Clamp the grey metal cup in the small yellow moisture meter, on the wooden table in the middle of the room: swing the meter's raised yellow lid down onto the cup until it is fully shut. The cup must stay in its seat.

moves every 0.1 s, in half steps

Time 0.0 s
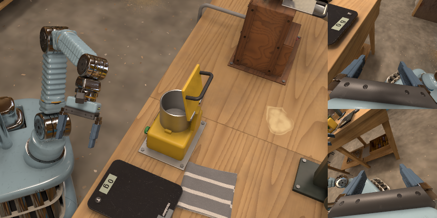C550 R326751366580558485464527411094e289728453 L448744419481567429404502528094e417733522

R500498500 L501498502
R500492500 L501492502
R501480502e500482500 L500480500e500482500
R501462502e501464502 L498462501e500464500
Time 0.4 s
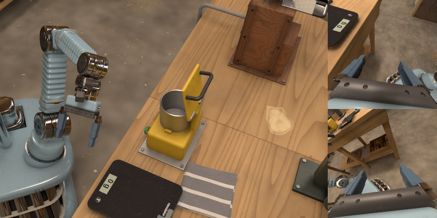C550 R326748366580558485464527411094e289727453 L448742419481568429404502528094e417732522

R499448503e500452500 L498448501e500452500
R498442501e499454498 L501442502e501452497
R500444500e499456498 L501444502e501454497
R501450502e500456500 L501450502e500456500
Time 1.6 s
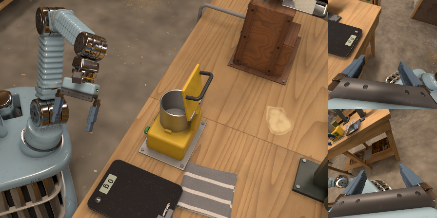C550 R326730366580558485464527411094e289708453 L448724419481568429404502528094e417712522

hold
L516484509503498490500
L536468519505494479500
L560450528509490465500
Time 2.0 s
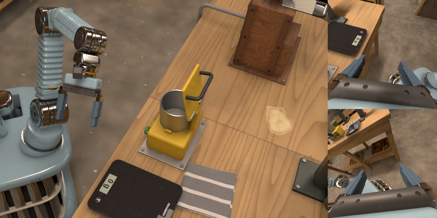C550 R326730366580558485464527411094e289708453 L452720421489571430404510526094e416712521

L578438534512486456500
L589432537513484451500
L592430538512484449500
L595430535512486449500
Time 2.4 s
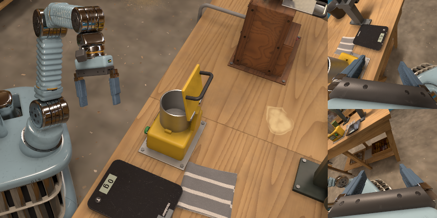C550 R326730366580558485464527411094e289708453 L470707428521575437410540518094e416710516

L596432532514486449500
L598430531514484449500
L598430531514484449500
L601430528511484447500
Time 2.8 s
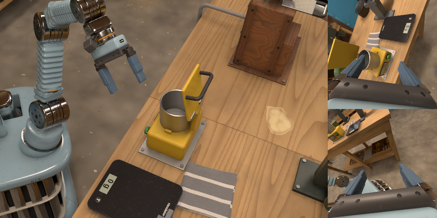C550 R326730366580558485464527411094e289708453 L490693434552568447427567515094e419708509

L602434524512484449500
L598436521513486451500
L589442518512486456500
L574452512510488461500
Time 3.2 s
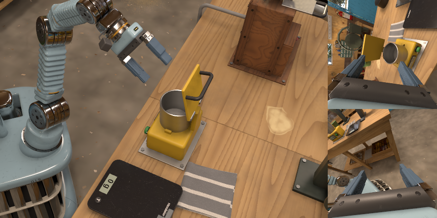C550 R326730366580558485464527411094e289708453 L509682438575551459451586515094e422707503

L560464509506492468500
L540474505503494478500
R499496503 L525482504502496487500
L513490502502498493500
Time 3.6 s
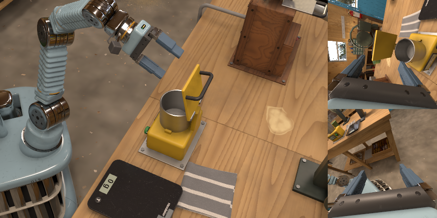C550 R326730366580558485464527411094e289708453 L516678439583542463462591516094e424706501

L507494502
hold
hold
hold
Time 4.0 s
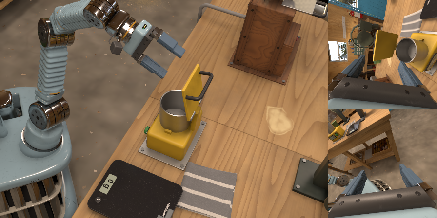C550 R326730366580558485464527411094e289708453 L517677439583541463462591516094e424706501

hold
hold
L499494503
L497494503
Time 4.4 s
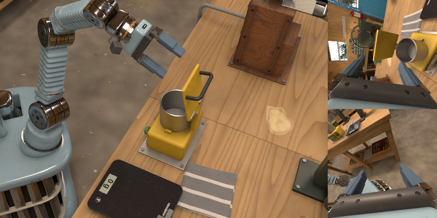C550 R326730366580558485464527411094e289708453 L517677439583541463462591516094e424706501

hold
hold
hold
L523498505
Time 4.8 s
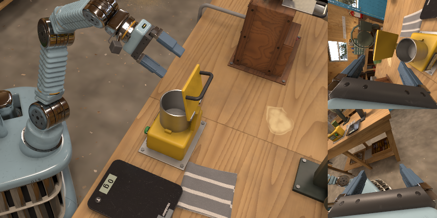C550 R326730366580558485464527411094e289708453 L517677439583541463462591516094e424706501

L547498507
L565504505501500502500
L564506501501500504460
L556510497501500504460
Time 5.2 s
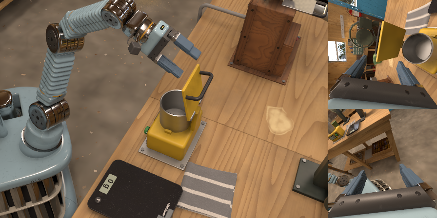C550 R326730366580558485464527411094e289708453 L529678439582543463461590517077e432707496

L543510496503498501460
L526506495502498499466
L514502497500500500500
hold
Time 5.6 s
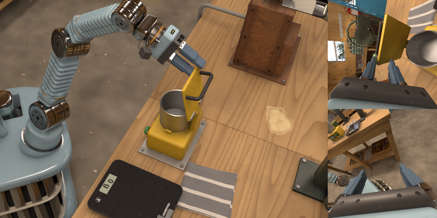C550 R326730366580558485464527411094e289708454 L534680438582544464460590518036e437708492

hold
L492498503
L489498506
L482498508499500498500
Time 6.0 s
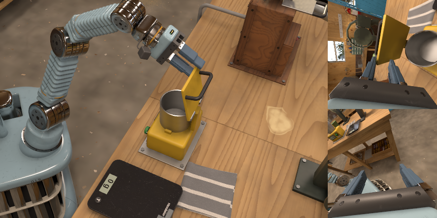C550 R326730366580558485464527411094e289708453 L534680438582544464460590518036e436708493

L477500512
L469506515499500496500
L465512516
L464518517499500496500
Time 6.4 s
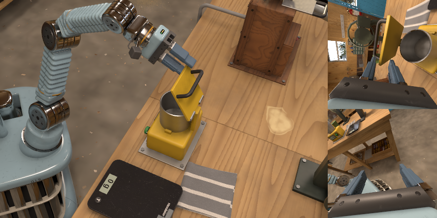C550 R326730366580558485464527411094e289708453 L528682441583542463462591517036e429707499

L464522517497500497500
L464528519497500497500
L466534518499500496480
L471540514499500496500
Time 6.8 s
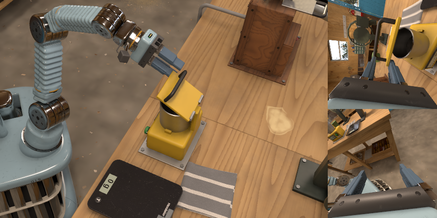C550 R326730366580558485464527411094e289708453 L521688444584539463465592516036e417707507

L474542511499500496500
L482542508499500496500
L487538507499500496500
L493534505
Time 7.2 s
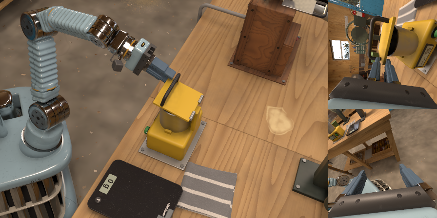C550 R326730366580558485464527411094e289708453 L517697446586535462468594514016e409708512

L494530502499500498500
L498522501
L499514503
L499510503
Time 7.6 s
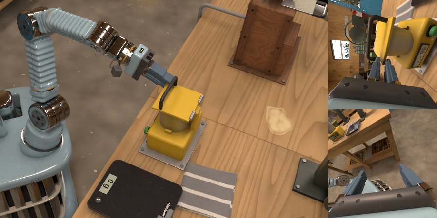C550 R326730366580558485464527411094e289708453 L517702446586534462469594514016e406708513

L497508503
hold
hold
hold
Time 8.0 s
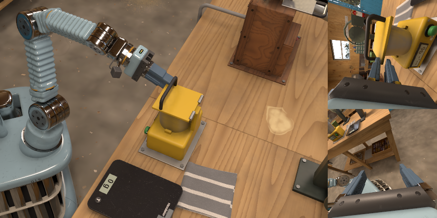C550 R326730366580558485464527411094e289708453 L517703446586534462469594514017e405708513

L491494505e500504511
L480486509500500500540
L462478518498500501540
L447472525500500500540
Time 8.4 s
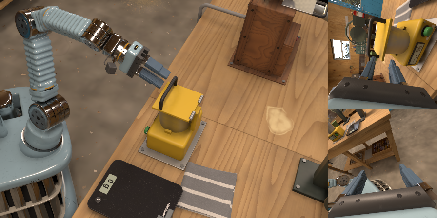C550 R326730366580558485464527411094e289708453 L513701448586534462469594514039e403709515

L434468529500500500540
L428468531500500500540
L432470530500500500527
L442476527
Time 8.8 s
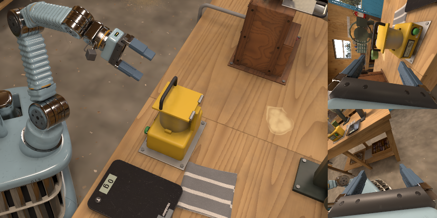C550 R326730367580558485464527411094e289708453 L498695454586534462469594514094e395713521

L458482519
L475488513
L489492506
hold
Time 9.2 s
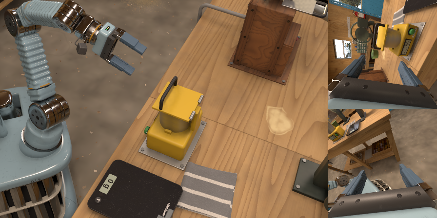C550 R326730367580558485464527411094e289708453 L493693456586534462469594514094e391715523

hold
hold
hold
hold
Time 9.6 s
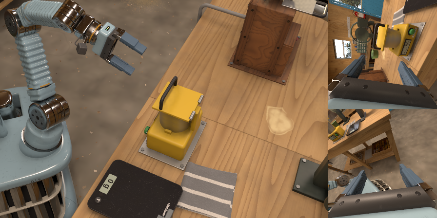C550 R326730367580558485464527411094e289708453 L493693456586534462469594514094e391715523

L503500501
hold
hold
hold
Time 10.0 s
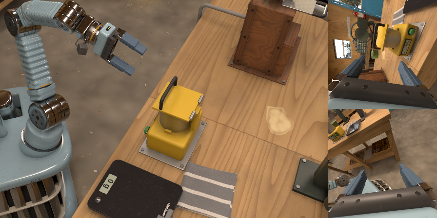C550 R326730367580558485464527411094e289708453 L493693456586534462469594514094e391715523

hold
hold
hold
hold
